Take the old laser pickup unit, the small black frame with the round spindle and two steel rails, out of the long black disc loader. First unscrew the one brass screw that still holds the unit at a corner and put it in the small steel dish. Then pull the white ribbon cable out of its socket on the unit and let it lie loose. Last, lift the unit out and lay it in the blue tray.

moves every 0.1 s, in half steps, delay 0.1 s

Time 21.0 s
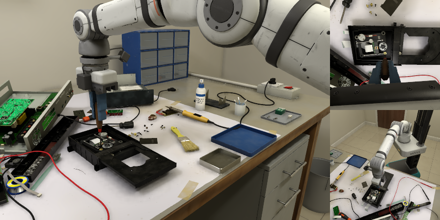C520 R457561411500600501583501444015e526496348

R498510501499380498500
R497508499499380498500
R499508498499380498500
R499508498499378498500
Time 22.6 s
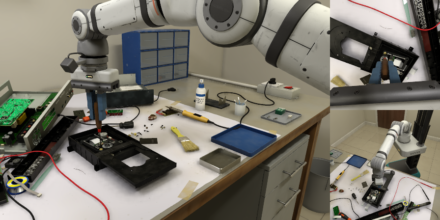C520 R457561410500600501402499518015e526496348

R500510500499428498500
R500510500
hold
hold
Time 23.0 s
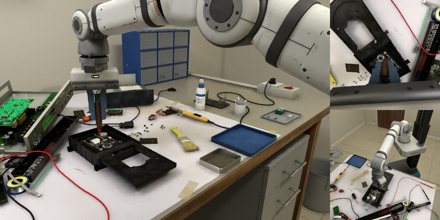C520 R457561410500600500403500475015e526496348

R500504500
R500498500500506500500
R500500500500548500500
R497500499500594500500
R498500501500614500500
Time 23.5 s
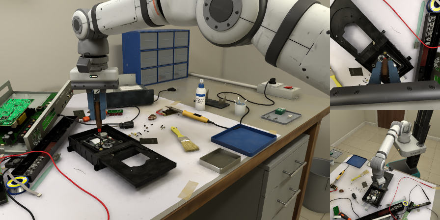C520 R457561410500600500400500500015e526495348

R498502501500618500500
R498500501500618500500
R500500500500618500500
R498502501500618500500
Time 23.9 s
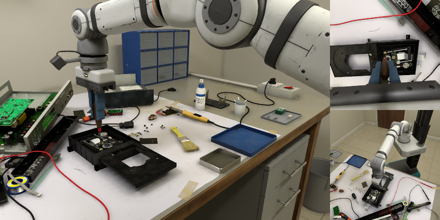C520 R457561410500600500436500577015e526496348

R501500502500620500500
R499502503500620500500
R501500502500618500500
R500502500500618500500
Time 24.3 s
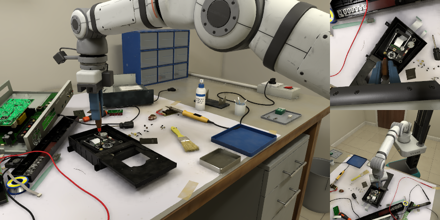C520 R456561410500600500520500598015e525497348

R502500499501620502500
R503502501501620502500
R503500501498618501500
R501502502498618501500
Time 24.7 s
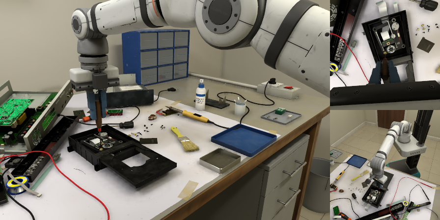C520 R457560410500600501589500546015e526496348

R502500499500618500500
R504500499501620502500
R502502499501620502500
R500500500500618500500
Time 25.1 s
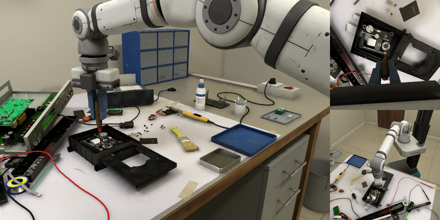C520 R457561411500600501592500460015e526496348

R500502500500618500500
R501500497501620502500
R501500497501620502500
R501500497501618502500
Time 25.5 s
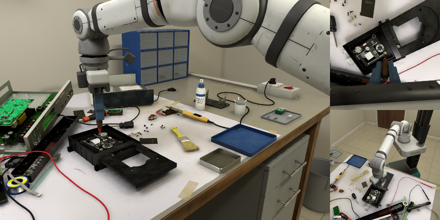C520 R457561410500600500527500404015e526496348

R499504498500610500500
R499506498500570500500
R500516500500518500500
R501514502500454500500
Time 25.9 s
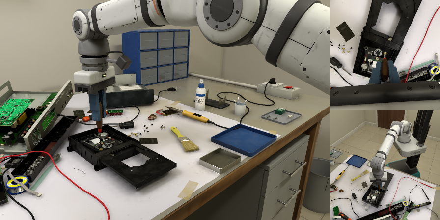C520 R457561410500600500465501406015e526495348

R499514503499406498500
R499514503499384498500
R501514502500378500500
R499514503499378498500
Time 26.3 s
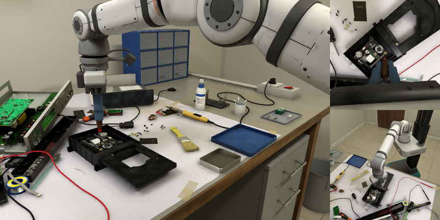C520 R458561410500600501531501405015e526496348

R499514503499378498500
R498514501499378498500
R498514501499378498500
R496514501499378496500
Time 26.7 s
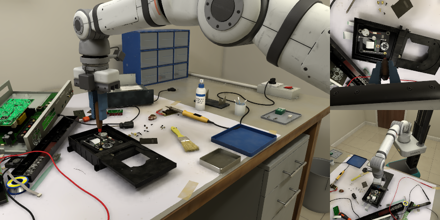C520 R457561411499600501593501464015e526495348

R498512501499378498500
R497512499499378498500
R497512499499378498500
R499512498499378498500
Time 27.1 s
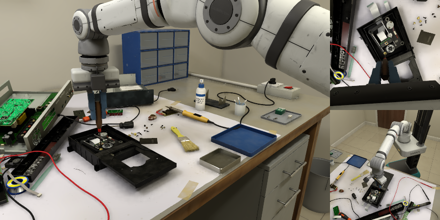C520 R457561411500600501587500550015e526496348

R499512498499378498500
R499512498499378498500
R499512498499378496500
R502512499499378498500
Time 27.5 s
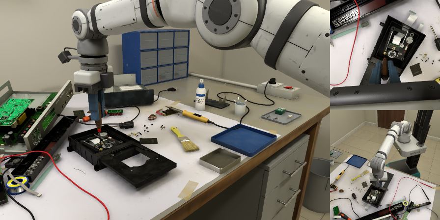C520 R456561410500600501516500599015e526496348

R502512499499378498500
R501512497501378497500
R502512499501378497500
R503512501499378498500
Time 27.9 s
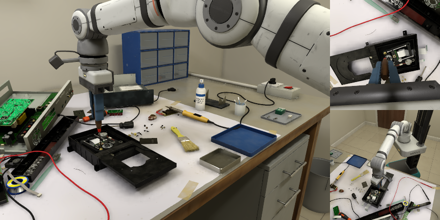C520 R457561410500600501434499575015e526496348

R503512501499378498500
R502512499501378497500
R500512500501386497500
R501512502499428498500
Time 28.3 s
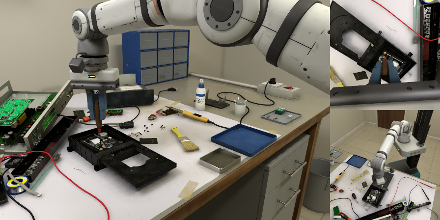C520 R457561409500600501400500496015e526495348

R501512502500472500500
hold
hold
R500506500
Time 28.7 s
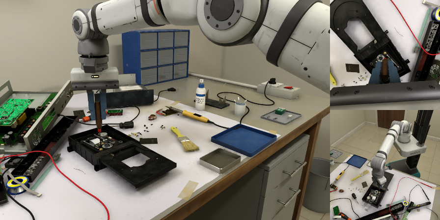C520 R457561409500600500403500476015e526495348

R500500500500506500500
R500500500500546500500
R499502498500592500500
R498500501500614500500
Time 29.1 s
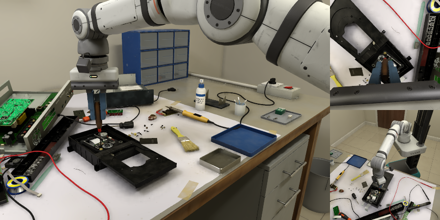C520 R457561409500600500400500499015e526495348

R498500501500618500500
R499502503498618501500
R498500501500618500500
R498502501500620500500
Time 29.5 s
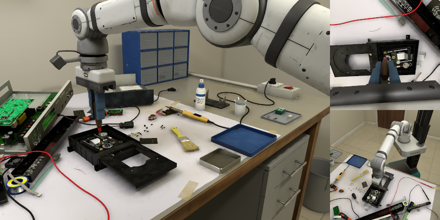C520 R457560410500600500436500577015e526496348

R498500501500620500500
R501502502501618502500
R499502503500618500500
R499500503500620500500
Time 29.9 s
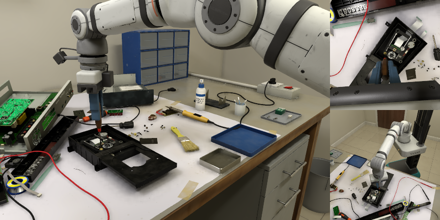C520 R456560410500600501519499598015e526496348

R499502503500620500500
R502500499501618502500
R503502501501618502500
R503500501499618503500
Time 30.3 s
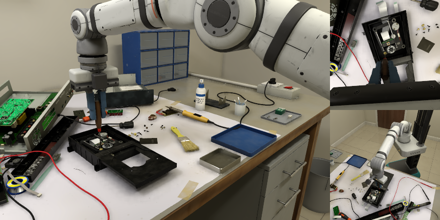C520 R457561410501600501588499547015e525497348

R504502500499620503500
R500500500500620500500
R500500500500618500500
R500504500500618500500
